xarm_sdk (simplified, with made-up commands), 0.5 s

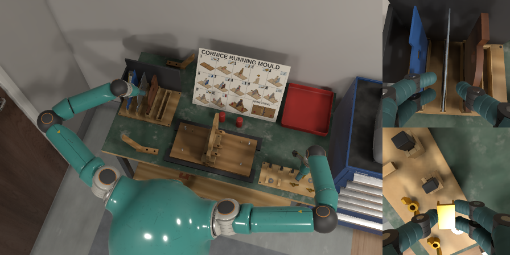R 412 -504 52, 0 1 -100, 90 -44 0, 15, tips 0 -16 145, 12 16 146, -12 16 146. L 560 313 164, 48 0 -88, 2 -100 1, 23, tips 0 21 145, 12 -20 146, -12 -20 147. Base. Camera -263 -248 1718, 41 15 -90, 28 -96 -3
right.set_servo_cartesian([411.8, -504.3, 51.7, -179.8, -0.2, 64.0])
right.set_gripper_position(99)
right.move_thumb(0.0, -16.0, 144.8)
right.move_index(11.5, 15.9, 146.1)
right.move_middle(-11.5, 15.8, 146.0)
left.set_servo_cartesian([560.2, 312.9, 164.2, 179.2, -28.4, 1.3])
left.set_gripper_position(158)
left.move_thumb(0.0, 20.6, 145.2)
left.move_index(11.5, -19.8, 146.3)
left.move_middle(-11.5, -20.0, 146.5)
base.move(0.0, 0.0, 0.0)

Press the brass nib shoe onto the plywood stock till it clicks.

right.set_servo_cartesian([415.3, -485.4, 91.4, -179.9, 0.3, 68.8])
right.set_gripper_position(1)
right.move_thumb(0.0, 6.9, 133.5)
right.move_index(11.5, -2.1, 138.5)
right.move_middle(-11.5, -1.7, 138.4)
left.set_servo_cartesian([560.0, 312.5, 164.7, 179.2, -28.5, 1.4])
left.set_gripper_position(159)
left.move_thumb(0.0, 20.7, 145.2)
left.move_index(11.5, -19.9, 146.3)
left.move_middle(-11.5, -20.1, 146.5)
base.move(0.0, -0.1, 0.0)
